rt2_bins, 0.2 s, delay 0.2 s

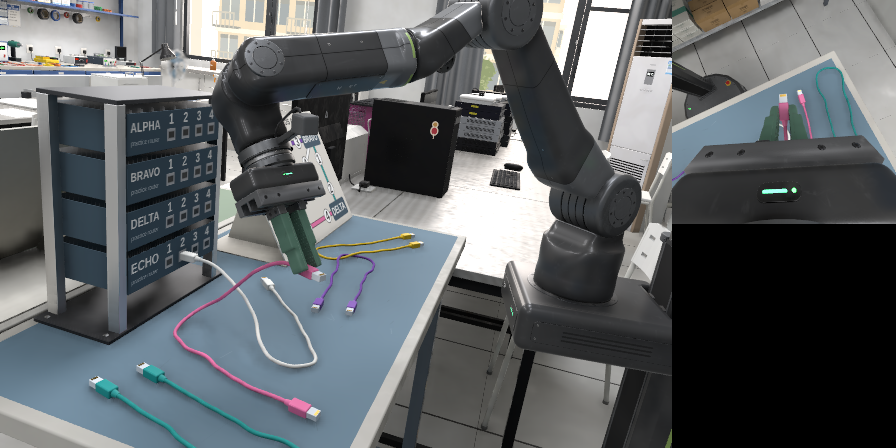R 503 442 167, -50 29 -82, 50 86 0, 13. Camera 374 1061 414, 15 -94 -29, -98 -18 11

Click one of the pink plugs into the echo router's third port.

0 136 122 150 129 127 85 255
